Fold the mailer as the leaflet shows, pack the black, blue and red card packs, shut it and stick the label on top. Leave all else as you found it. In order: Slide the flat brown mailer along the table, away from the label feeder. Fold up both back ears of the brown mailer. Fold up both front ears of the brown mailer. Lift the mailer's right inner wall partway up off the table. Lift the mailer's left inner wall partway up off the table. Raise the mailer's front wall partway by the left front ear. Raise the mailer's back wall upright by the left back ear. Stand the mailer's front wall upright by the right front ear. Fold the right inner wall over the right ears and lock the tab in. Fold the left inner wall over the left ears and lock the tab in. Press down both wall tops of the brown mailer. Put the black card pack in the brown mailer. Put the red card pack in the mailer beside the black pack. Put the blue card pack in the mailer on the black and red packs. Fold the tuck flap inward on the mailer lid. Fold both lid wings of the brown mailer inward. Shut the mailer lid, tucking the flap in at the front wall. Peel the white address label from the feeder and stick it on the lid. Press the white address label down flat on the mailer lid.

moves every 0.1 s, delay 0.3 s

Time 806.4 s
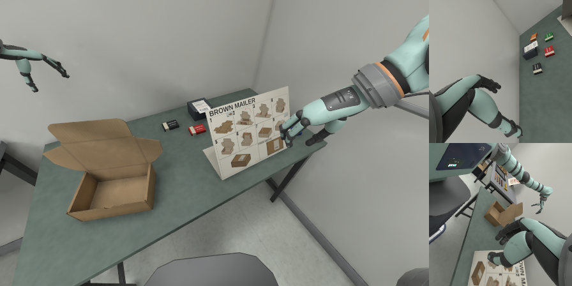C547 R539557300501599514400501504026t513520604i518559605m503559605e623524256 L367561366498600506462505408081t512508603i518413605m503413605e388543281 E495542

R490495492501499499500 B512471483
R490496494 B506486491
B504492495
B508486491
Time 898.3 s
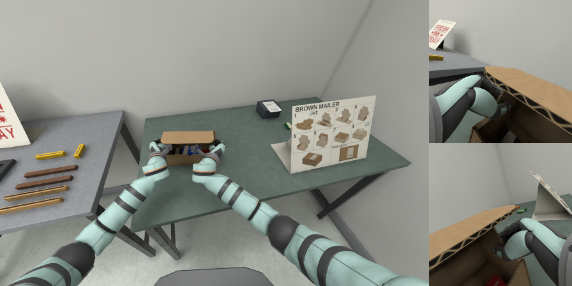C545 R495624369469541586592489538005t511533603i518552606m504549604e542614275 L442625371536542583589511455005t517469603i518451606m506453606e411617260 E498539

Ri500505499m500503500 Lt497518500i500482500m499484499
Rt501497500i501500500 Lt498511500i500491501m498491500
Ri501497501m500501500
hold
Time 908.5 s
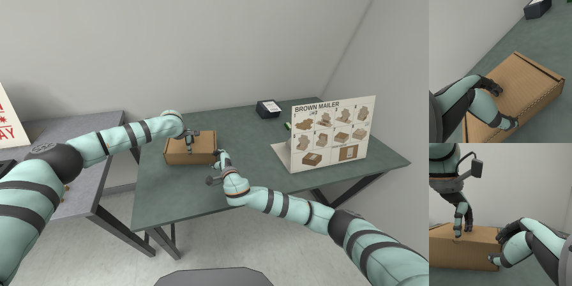C545 R494625347445564554533457584028t512519604i518559605m504560606e580609277 L470627367517598487502487401059t513496605i518425605m503425605e410568297 E498539

hold
R499499500
Lm500498501
R500499500
hold
R506498499t500495501i500505501m500504500 L498497499500500499500t500496500i500503500m500503500
R523497496t500490501i500510501m500509500e522492496 L491481500502500499500t500491500i500509500m500509500
R539495494t500491500e537486491 L482468501505500499500t500488500i500511500m500512500
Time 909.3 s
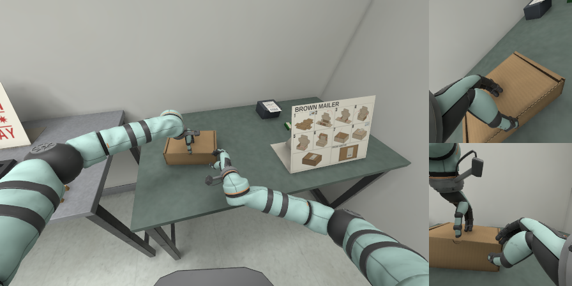C545 R494625348445564554533457584028t512519604i518559605m504560606e580609277 L470627367517598487502487401059t513497605i518425605m503425605e410568297 E498539

R544494492e540484486 L469474502510501498500t500489500i500511500m500512500
R545494492e538483484 L458485504514501497500t500496500i500503500m500502500
R544494493e537481483 L452490505515501497500t500502500i500501500m500502500
R543495494e534479482 L452492505515501497500t500498500i500503500m500502500
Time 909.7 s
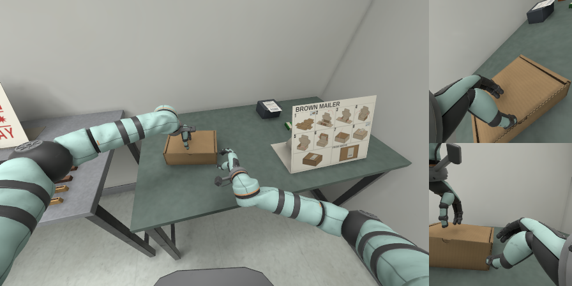C545 R504624346445564553533458585043t512512605i518567606m504567606e589605274 L466620367518598491502490400045t513490605i518432606m504433606e405565294 E498539

R542496495e532477481 L452493505515501497500t500491499i500508499m500505499
R540496494e528477481 L453493505515501497500t500499500i500501500m500502500
R535496494 L453494503515501497500t500499500i500501500m500501500
R527496495 L453495502515501497500t500501500
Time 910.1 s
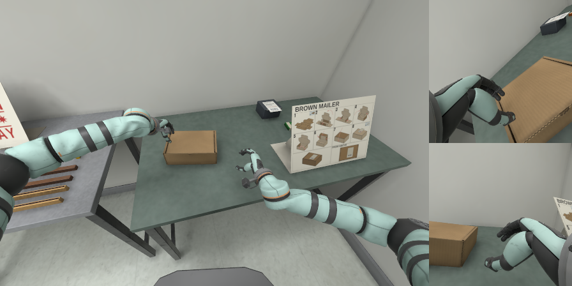C545 R524622343445564553532458585047t512510604i518569606m504569606e606597266 L446615370522597513501513401037t513486605i518437606m504438606e389565285 E498539

R514497498 L452496501515501497500
L451497501515501497500
L452498501515501497500
L455498501515501497500
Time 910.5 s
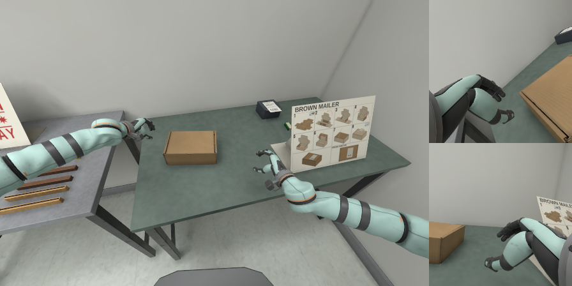C545 R538622341445564553532458585047t512509604i518569606m504569606e616588258 L427612373526591531500532405030t513482605i518440605m504440606e377567273 E498539

L462498501513501497500
L472497500509501498500
L486498499505500499500
R501499499
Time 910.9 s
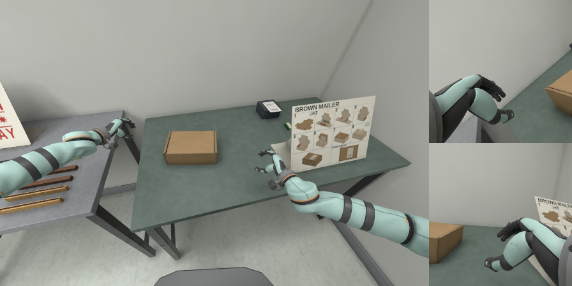C545 R540621341445564553533458584047t512509604i518569606m504569606e617588258 L404611375532579552500555417029t513482604i518440605m504440606e372571264 E498539

hold
hold
hold
hold
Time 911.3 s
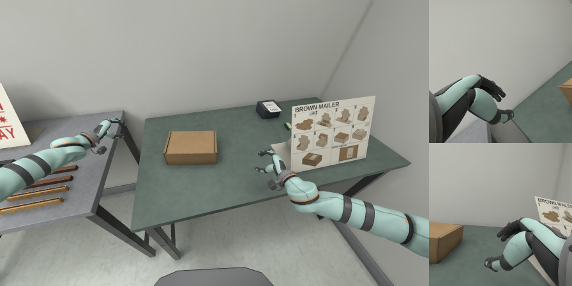C545 R540621341445564553533457584047t512509604i518569606m504569606e617588258 L396611375533574559501562422029t513482604i518440605m504440606e372573262 E498539

L501498500
hold
hold
hold
B502497497
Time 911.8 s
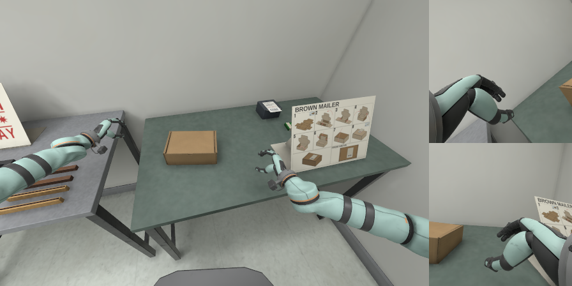C545 R540621341445564554533457584047t512509604i518569606m504569606e617588258 L396611375533574559501562422029t513482604i518440605m504440606e372573262 E498539

B506491491
B511484483
B516476475
B521468468
L504498501 B525462462
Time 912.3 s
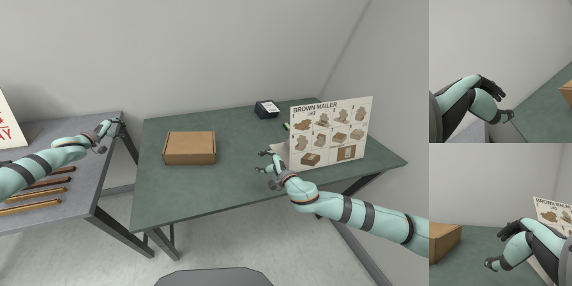C545 R540621342445564554532457584047t512509604i518569606m504569606e619588259 L396611376534573559501562422029t513482604i518440605m504440606e374573264 E498539

B529457456
B532452451
L501498498 B533448447
B534445445
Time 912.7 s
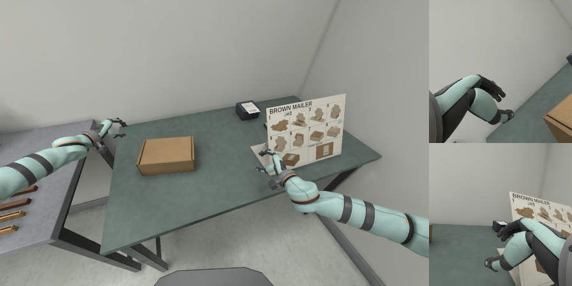C545 R541621342445564554533458584047t512509604i518569606m504569606e618588258 L397611376534574559501562422029t513482604i518440605m504440606e373573263 E498539

B536443443
B536443443
B535445444
B534447446
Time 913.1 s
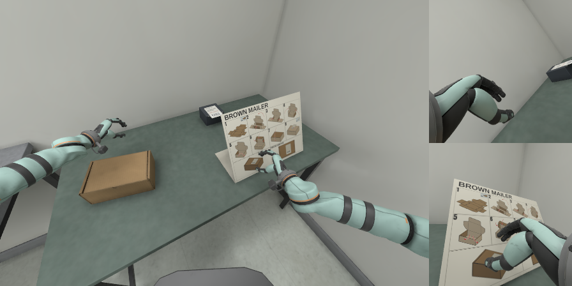C545 R541621341445564553533458584047t512509604i518569606m504569606e622588257 L397611376534574559501562422029t513482604i518440605m504440606e377573267 E498539

B532450449
B529454454
B526460459
B523466465
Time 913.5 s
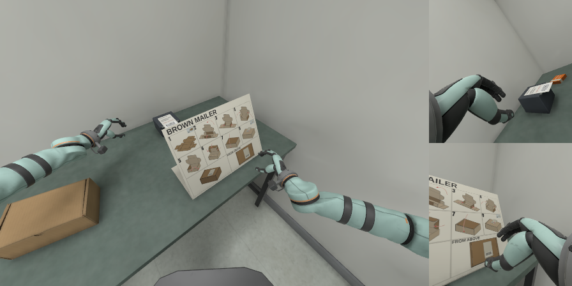C545 R540622341445564553533458585047t512509604i518569606m504569606e620588257 L396611375533574559501562422029t513482604i518440605m504440606e375573266 E498539

B518472472
B514479479
B509488487
hold
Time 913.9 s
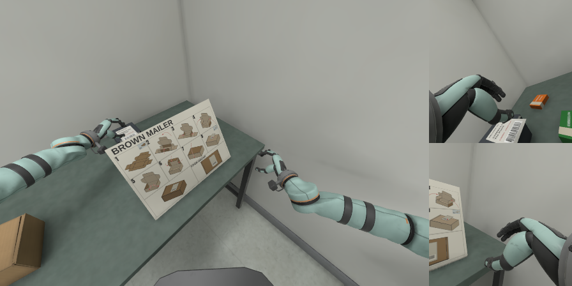C545 R540622341445564553533458585047t512509604i518569606m504569606e618588257 L396611375533574559501562422029t513482604i518440605m504440606e373573264 E498539

hold
hold
hold
hold
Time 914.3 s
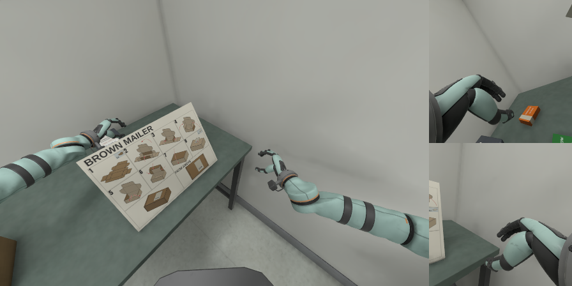C545 R539622341445564553533458585047t512509604i518569606m504569606e615588257 L395611375533574559501562422029t513482604i518440605m504440606e370573261 E498539

hold
hold
hold
hold
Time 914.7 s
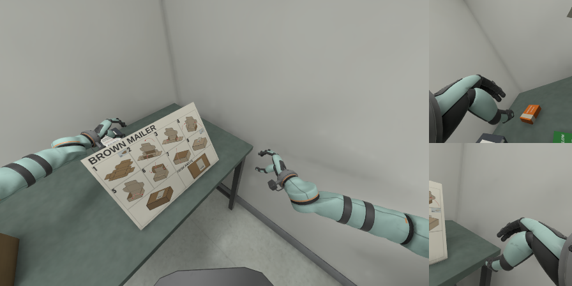C545 R540621342445564554533457584047t512509604i518569606m504569606e617588258 L396611376534573559501562422029t513482604i518440605m504440606e373573263 E498539

L492505492505495499500
L483511486509489498500
L476514483511486498500
L475514482511486498500
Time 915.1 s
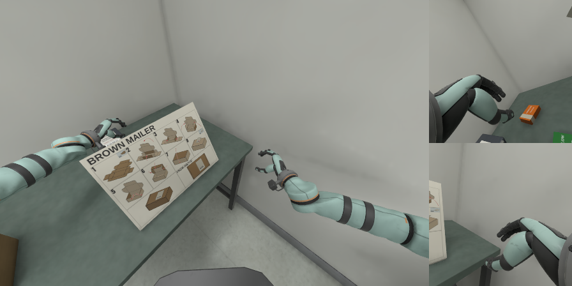C545 R540621341445564553533458584047t512509604i518569606m504569606e617588258 L396611375533574559501562422029t513482604i518440605m504440606e372573262 E498539

L475515482511486497500
L477515483511485498500
L481517483511485498500
L486518483511486498500
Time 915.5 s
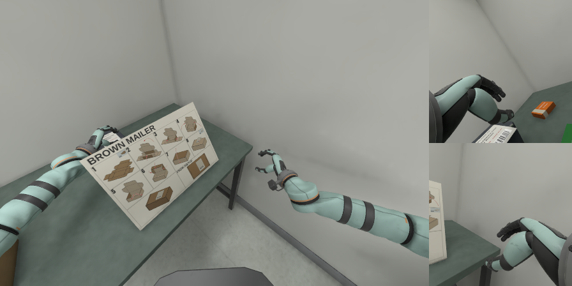C545 R540621341445564553533457584047t512509604i518569606m504569606e617588258 L387616370524563574516573433029t513482604i518440605m504440606e377597250 E498539

L495521484511486498500
L503524489510486498500
L503519505507490499500
L500512519503495499500
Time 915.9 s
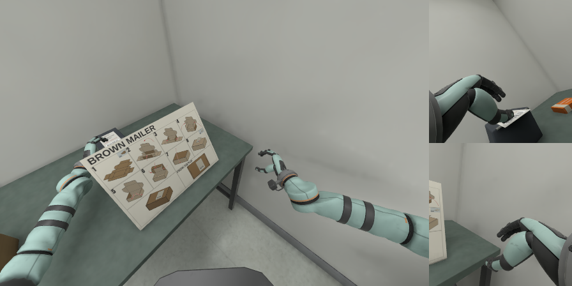C545 R540621341445564553533458584047t512509604i518569606m504569606e617588258 L378622364511551585530580448029t513482604i518440605m504440606e393615242 E498539

L499506515
hold
L500498499
hold
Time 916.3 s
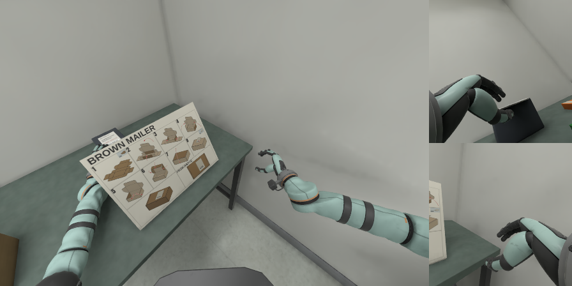C545 R540621342445564554533457584047t512509604i518569606m504569606e616588258 L377631364497540592539585464029t513482604i518440605m504440606e407622248 E498539

R499497499500499499500 L500498500t500498500i500503500m500503500
R491489497498495495500 L500498506t500495500i500505500m500506500
R481481494496491492500 L500498512i500505500
R478477493495490490500 L499499515t500496500i500506500m500506500
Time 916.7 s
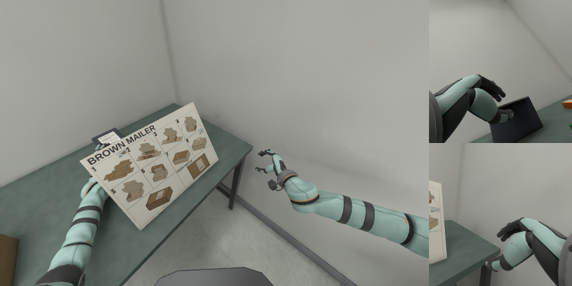C545 R540621341445564554533457584047t512509604i518569606m504569606e617588258 L378632366497540592540585464029t513482604i518440605m504440606e408621250 E498539

R478476492495489489500 L499498514t499496500i500506500m500506500
R478476491495489489500 L499497507i500506500m500506500
R477476491495489489500 L500497501t500496500i500506500m500506500
R478476492495489489500e491469525 Lt500496500i500506500m500506500
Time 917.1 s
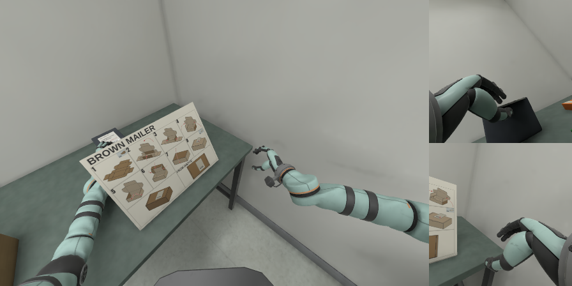C545 R535616340446571546521459589047t512509604i518569606m504569606e617580265 L377632370497540592540585464020t513478604i518445605m504445606e407619255 E498539

R478477493495489489500 Lt500496500i500506500m500501499
R478478493495489490500 Lt500496500i500506500m500500499
R480480493495491491500 L500500499t500496500
R489487495497495494500 Lt500495500
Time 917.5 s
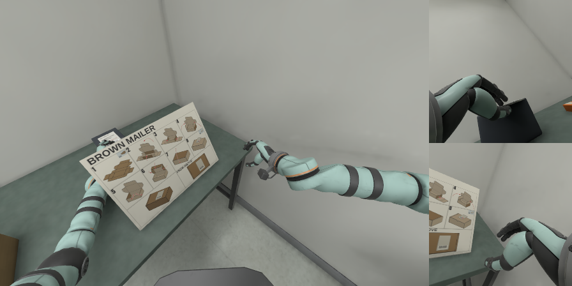C545 R524606336454584530497464593047t512509604i518569606m504569606e614568275 L377632373497540592540585464009t513473604i518453606m503452606e407617258 E498539

Lt500499500i500503499m500502499
R500498499 Lt501486495i499511496m500507497
L500498499t503474486i498519490m500511494
L501497498t505466479i497524486m501515492
